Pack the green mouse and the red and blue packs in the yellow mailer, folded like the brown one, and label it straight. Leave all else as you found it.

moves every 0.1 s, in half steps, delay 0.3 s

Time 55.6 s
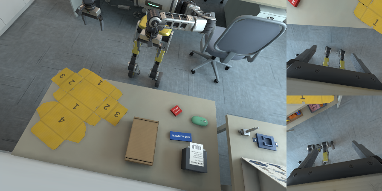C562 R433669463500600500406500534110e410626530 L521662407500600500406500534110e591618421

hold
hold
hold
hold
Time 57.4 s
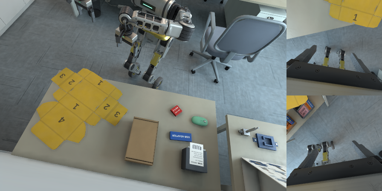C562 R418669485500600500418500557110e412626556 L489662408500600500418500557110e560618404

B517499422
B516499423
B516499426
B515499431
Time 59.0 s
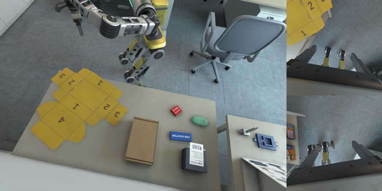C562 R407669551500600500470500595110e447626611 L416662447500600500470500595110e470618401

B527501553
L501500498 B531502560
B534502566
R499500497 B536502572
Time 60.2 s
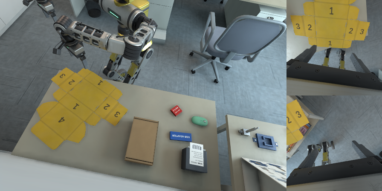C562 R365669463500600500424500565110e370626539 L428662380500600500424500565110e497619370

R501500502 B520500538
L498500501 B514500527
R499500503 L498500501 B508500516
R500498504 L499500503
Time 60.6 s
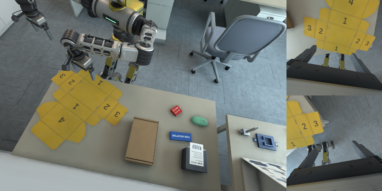C562 R363669436500600500415500553110e354626507 L438662364500600500415500553110e509619363

hold
hold
hold
hold
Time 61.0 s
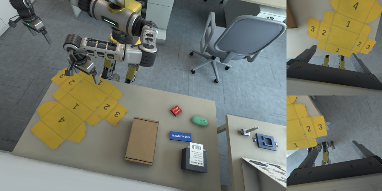C562 R363669427500600500413500548110e350626497 L441663358500600500413500549110e513619361

hold
R503500498499502498500
R511502491498504497500
R523506485495506491500
R534508479493510488500
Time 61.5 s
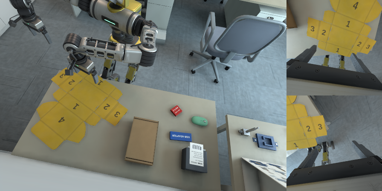C562 R363669427500600500413500549110e350626497 L441663358500600500413500549110e513619361

R543508471493514483500
R557508466492520477500e500492484
R568506462492524473500e502488483
R578504459493528467500e500492479
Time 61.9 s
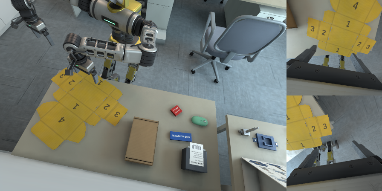C562 R369670423507600496416508554110e350626496 L441662358500600500413500549110e513619361

R588502456497534463500e499494473
R594498455499538457500e501494472
R602492453503544452500e501494472
R606486452511550446500e500494468
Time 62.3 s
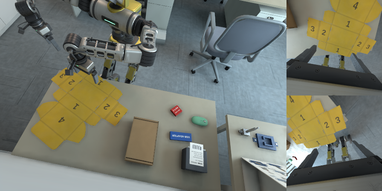C562 R384672415528595488433528568110e350624492 L441662358500600500413500549110e513619361

R606480452517554440500e501496465
R604476449524558436500e501498465
R599472447531562432500e504498461
R589470446539566430500e505500460
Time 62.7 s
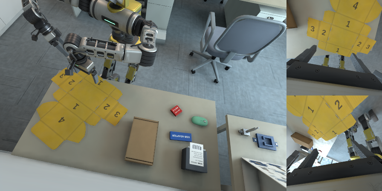C562 R404670406551583479467541585110e350622485 L441662358500600500413500549110e513619361

R578472443550568429500e506502458
R564476439556570428500e507504455
R549486436559572426500e508504457
R536498437564572426500e508506457
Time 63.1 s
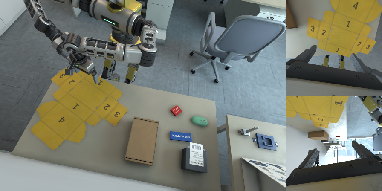C562 R428664393575555464534514593110e351621476 L441663358500600500413500549110e513618361

R522514440569572427500e510512453
R513528445570572432500
R509538454567572435500
R506546465564570442500
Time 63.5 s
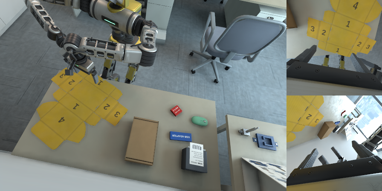C562 R438662379575535443565447554110e353622466 L441662358500600500413500549110e513619361

R502556478562566452500
R500568496560564460500e524504452
R494578510559564467500e525506454
R491582525556564473500e526510456
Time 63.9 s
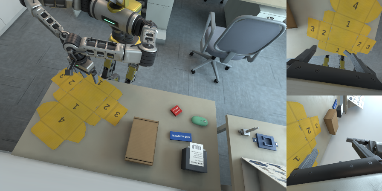C562 R439671370555538425540410484110e356625455 L441663358500600500413500549110e513618361

R488582541554560482500
R486578553551556490500
R484570562547554494500
R482562567541548500500
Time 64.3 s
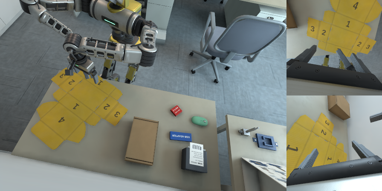C562 R438688373530561427499423436110e361626445 L441663358500600500413500549110e513619361

R482552570537542505500
R482540567534538508500
R482530563529534511500e520510475
R484524557525528511500
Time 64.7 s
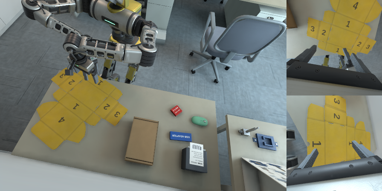C562 R435701385509581442471446421110e366629438 L441662358500600500413500549110e513619362

R486518549519522510500
R487512539515516510500
R490508531511512508500
R493504520507508505500
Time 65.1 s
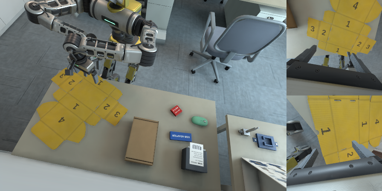C562 R431709401489592463452463421110e371631433 L441662358500600500413500549110e513618361

R497502511
hold
hold
R502500499501500502460 L486524508500522500470
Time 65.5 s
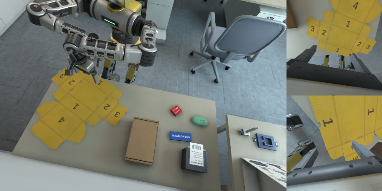C562 R429710407481594471447466422110e373631431 L441663358500600500413500549110e513619361

L469546515500546500500
L464556518500554500500
L466556517500554500500
L466556517500554500500
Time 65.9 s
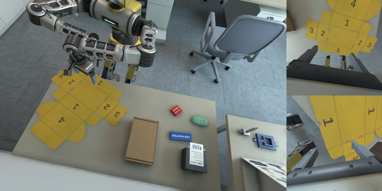C562 R429711407480594472448466422093e373631430 L439666359500600500419500558086e512620361

L466554517500554500500e464524502
L464554518500554500500e465524503
L466554517500554500500e465528503
L466554517500554500500e468532504
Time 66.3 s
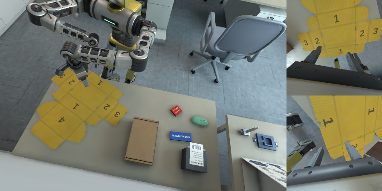C562 R429710407480594472448466422070e373631430 L432677363500600500445500583080e504627360

L466554517501554502500e469528506
L466554517501554502500
L466554517498554501500
L466556517498554501500
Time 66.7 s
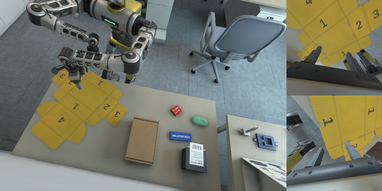C562 R429710407480594472448466422070e373631430 L425689366501600500483500599080e496633361

L466554517500554500500
L466554517500554500500
L468550516500550500500
L480530509500530500500
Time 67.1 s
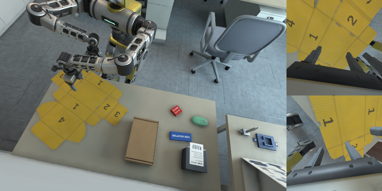C562 R429710407480594472448466422070e373631430 L416703370500600500529500596080e489640363

L495510503
L500500500499502503500
hold
hold
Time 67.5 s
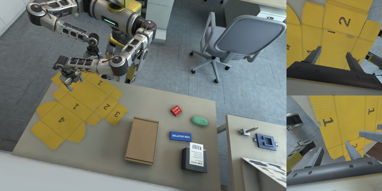C562 R429711407481594472448466422070e373631430 L411711373501600500555499583080e482646367

R499522498 L502530499
R499544498 L503560496e493526504
R501554497 L501568497
R502548499 L501560497500498500500
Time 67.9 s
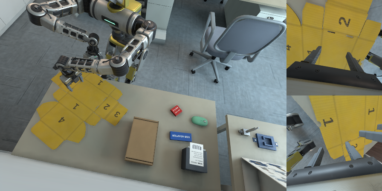C562 R429711407481594472448466422070e373631430 L411711373499600500556501583080e482646366

R500530500 L502546499
L500530500
L500522500
L500518500
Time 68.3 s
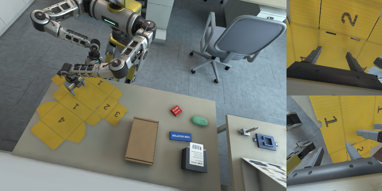C562 R429722407480594472448466422070e375639428 L411726372500600500555500583080e481653368

L500518500
hold
hold
hold
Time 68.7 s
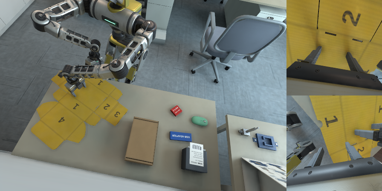C562 R429722407480594472448466422070e375639428 L411728373500600500555500583080e481655368

hold
R498500497
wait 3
R495516496 L500520500
R492532490
R491534489
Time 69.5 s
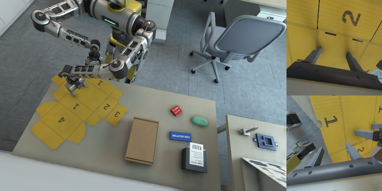C562 R429722406480594472448466422070e375639428 L411728373500600500555500583080e481655368

R494526490
R490512487 L500522500
R488496482
R489482483
